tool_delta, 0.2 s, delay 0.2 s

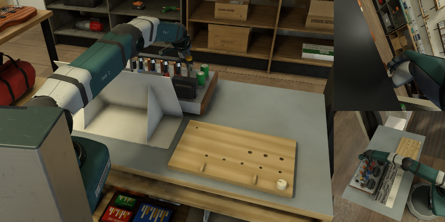R 79 675 1264, 33 94 -1, 3 0 100, 18, tips 17 31 124, 24 65 125, 7 64 124. Base. Camera 767, -2 59 81, 100 3 0

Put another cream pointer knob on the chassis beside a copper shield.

R503501507500500500485t499513496i499495499m500494498 B500500500
